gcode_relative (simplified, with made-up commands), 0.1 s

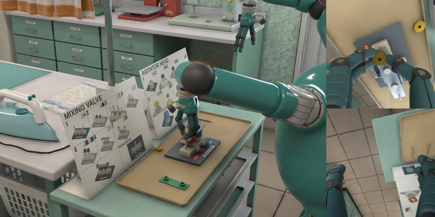R 453 -274 322, 0 0 -100, 0 100 0, 126, tips 0 -75 146, 12 74 147, -12 74 147. L 410 253 107, -1 1 -100, 95 -31 -2, 17, tips 0 17 145, 12 -16 146, -12 -17 146. Base. Camera -342 1385 798, 55 -73 -40, -80 -61 0

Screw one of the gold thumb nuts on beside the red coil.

T2 G91 G1 X0.0 Y0.0 Z0.0 A0.3 B0.0 C-12.2 S1.6
T2 M100 (middle) 0.0 -0.9 1.0
